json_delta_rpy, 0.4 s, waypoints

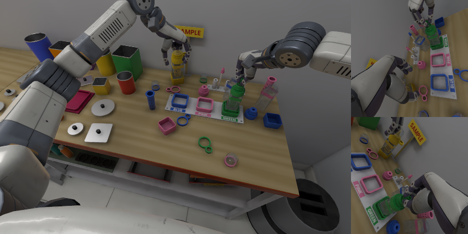R 615 -109 174, 13 -3 -99, 86 51 10, 1, tips 17 34 124, 23 52 125, 5 50 123, -10 43 56, -22 42 51. L 646 139 195, 1 0 -100, -50 87 0, 54, tips 15 -12 124, 23 -81 125, 7 -81 125, -10 -40 66, -21 -39 60. Base. Camera 119 18 532, 61 14 -78, 23 -97 0

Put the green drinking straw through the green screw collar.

{"right": {"position": {"x": 0.9, "y": -1.7, "z": -19.4}, "rotation": {"roll": -0.3, "pitch": 1.2, "yaw": -0.1}, "grip": 0.00, "thumb": {"thumb_x": 0.5, "thumb_y": 21.5, "thumb_z": -7.8}, "index": {"index_x": -1.8, "index_y": -9.6, "index_z": -3.3}, "middle": {"middle_x": 0.1, "middle_y": -8.6, "middle_z": -3.4}, "ring": {"ring_x": -0.1, "ring_y": 0.1, "ring_z": 0.4}, "little": {"little_x": 0.3, "little_y": 0.1, "little_z": -0.1}}, "left": {"position": {"x": 3.5, "y": -0.3, "z": -2.1}, "rotation": {"roll": 0.0, "pitch": 0.2, "yaw": 0.0}, "thumb": {"thumb_x": 0.1, "thumb_y": 0.3, "thumb_z": 0.0}, "middle": {"middle_x": 0.0, "middle_y": -0.7, "middle_z": 0.0}, "ring": {"ring_x": -0.1, "ring_y": 0.1, "ring_z": -0.7}, "little": {"little_x": 0.6, "little_y": -0.2, "little_z": -0.5}}}
